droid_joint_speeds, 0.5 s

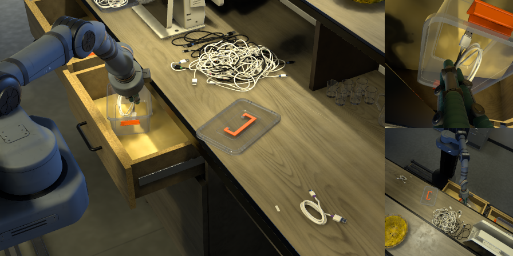R joints -98 62 87 55 53 18 29, 494 564 98, 27 47 -84, -70 -50 -51, 8. Torso joints 768. Base. Camera -33 -957 1235, 34 71 -62, 89 -45 -3

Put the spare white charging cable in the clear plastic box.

[0.04, -0.08, 0.30, -0.27, 0.10, -0.05, -0.05, 1.00, 0.000, 0.000, 0.000, 0.000]
